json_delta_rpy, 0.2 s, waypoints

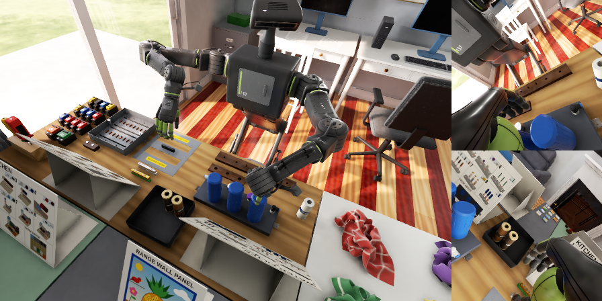R 430 -210 268, 0 -1 -100, 97 26 0, 52, tips 15 13 124, 21 80 126, 4 81 125, -12 81 122, -28 83 109. L 490 202 210, 1 -1 -100, 98 22 0, 72, tips 15 -3 124, 21 -90 126, 4 -90 126, -13 -91 121, -28 -92 108. Base. Camera 964 272 891, -63 -28 -72, -46 89 5

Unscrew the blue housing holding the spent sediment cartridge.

{"right": {"position": {"x": 0.1, "y": -0.1, "z": 0.1}, "thumb": {"thumb_x": 0.1, "thumb_y": -0.3, "thumb_z": 0.0}, "index": {"index_x": 0.0, "index_y": -0.2, "index_z": 0.0}, "middle": {"middle_x": 0.0, "middle_y": 0.5, "middle_z": -0.1}, "ring": {"ring_x": 0.0, "ring_y": 0.2, "ring_z": 0.0}, "little": {"little_x": 0.1, "little_y": 0.2, "little_z": 0.0}}, "left": {"position": {"x": -0.3, "y": 10.1, "z": -30.5}, "rotation": {"roll": 0.7, "pitch": 0.1, "yaw": -3.6}, "thumb": {"thumb_x": 0.0, "thumb_y": -0.3, "thumb_z": 0.0}, "index": {"index_x": -0.1, "index_y": -0.4, "index_z": 0.0}, "middle": {"middle_x": -0.7, "middle_y": 0.0, "middle_z": 0.0}, "ring": {"ring_x": 0.0, "ring_y": 0.4, "ring_z": 0.0}, "little": {"little_x": 0.1, "little_y": -0.8, "little_z": 0.2}}}
